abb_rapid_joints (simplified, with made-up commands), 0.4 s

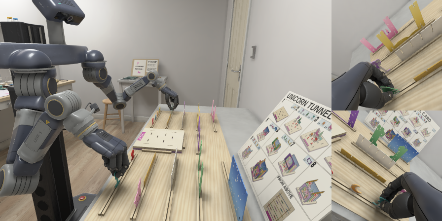R joints 79 33 -50 126 41 -100 0, 401 -337 858, 6 0 -100, 100 -1 6, 0, tips 15 41 124, 24 53 125, 7 53 125, -10 40 61, -21 39 56. L joints 75 48 -55 104 47 -84 1, 487 383 848, 7 0 -100, -100 1 -7, 0, tips 15 -40 124, 24 -53 125, 6 -53 125, -10 -40 62, -21 -40 56. Torso joints 455. Base. Camera 605 -808 1197, -13 95 -29, 99 14 1
T_ROB_R: MoveAbsJ [78.8,33.0,-49.6,125.5,40.6,-100.1,0.3], v10, fine, tool0;
T_ROB_R: g_MoveTo 0.0;
T_ROB_R: Set_thumb [15.2,41.0,124.1];
T_ROB_R: Set_index [23.6,53.5,125.4];
T_ROB_R: Set_middle [7.1,53.1,125.2];
T_ROB_R: Set_ring [-10.0,40.1,61.4];
T_ROB_R: Set_little [-20.8,39.5,55.7];
T_ROB_L: MoveAbsJ [74.6,47.9,-55.4,104.0,47.0,-84.0,1.0], v10, fine, tool0;
T_ROB_L: g_MoveTo 0.0;
T_ROB_L: Set_thumb [15.1,-40.5,124.0];
T_ROB_L: Set_index [23.5,-53.2,125.2];
T_ROB_L: Set_middle [6.0,-52.7,125.4];
T_ROB_L: Set_ring [-10.1,-40.3,61.5];
T_ROB_L: Set_little [-21.0,-40.0,55.5];
Set_torso [454.7];
Set_base [0.0,0.0,0.0];

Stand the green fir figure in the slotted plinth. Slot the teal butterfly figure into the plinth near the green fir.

T_ROB_R: Set_thumb [16.2,53.6,119.3];
T_ROB_R: Set_index [22.4,47.8,123.3];
T_ROB_R: Set_middle [6.2,46.5,121.7];
T_ROB_R: Set_ring [-10.0,40.5,58.1];
T_ROB_R: Set_little [-21.0,40.0,53.4];
T_ROB_L: MoveAbsJ [74.5,48.2,-55.2,104.1,47.2,-84.3,1.1], v10, fine, tool0;
T_ROB_L: Set_thumb [16.1,-52.2,119.7];
T_ROB_L: Set_index [22.5,-47.4,123.1];
T_ROB_L: Set_middle [5.7,-46.6,122.5];
T_ROB_L: Set_ring [-9.9,-41.4,57.3];
T_ROB_L: Set_little [-21.0,-40.3,52.5];
